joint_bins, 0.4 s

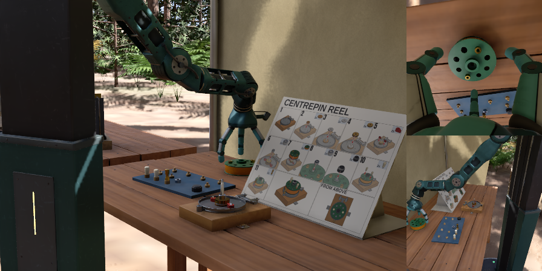R joints 30 34 48 37 -62 113, 554 -203 55, 0 0 -100, -90 -43 0, 128, tips 0 -72 153, 62 36 153, -63 37 153. Torso joints 826. Base. Camera -1225 -934 477, 88 43 -18, 44 -90 1

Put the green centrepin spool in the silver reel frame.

127 140 88 139 151 108 201 128 129 128 124 126 128 131 126 128 128 128 128 128
